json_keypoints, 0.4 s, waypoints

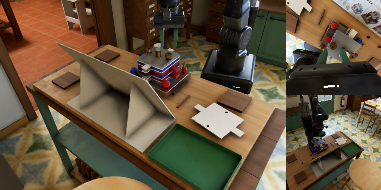R 409 -229 219, 1 0 -100, 32 -95 0, 39. Base. Camera 1228 34 645, -71 -34 -62, -39 92 -6
{"arm": {"points": [408.4, -229.3, 338.6, 399.6, -201.6, 218.5, 418.6, -257.4, 218.7]}, "base": [0.0, 0.0, 0.000]}

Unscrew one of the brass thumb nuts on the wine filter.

{"arm": {"points": [408.4, -229.2, 338.3, 425.1, -204.8, 218.4, 391.9, -253.5, 218.3]}, "base": [-0.1, -0.1, 0.000]}
